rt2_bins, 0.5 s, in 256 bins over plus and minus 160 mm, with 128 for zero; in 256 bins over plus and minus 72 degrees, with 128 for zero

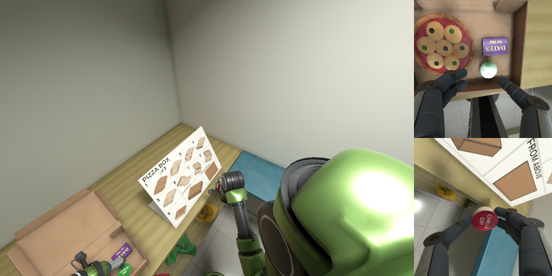R 425 -344 896, 62 -26 -74, 63 -40 67, 37, tips 0 -25 145, 12 28 146, -12 29 147. L 340 186 951, 17 -6 -98, 18 -98 9, 56, tips 0 37 145, 12 -36 147, -12 -36 147. Base. Head -33 41. Camera 102 -46 1634, 63 -41 -66, -54 -84 0

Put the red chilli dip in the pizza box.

0 84 193 113 161 154 76 211 128 128 128 128 128 128 128 128 128 127 134 129 126 128 130 141 128 128 128 128 128 128 128 128 128 128 128 128 128 128
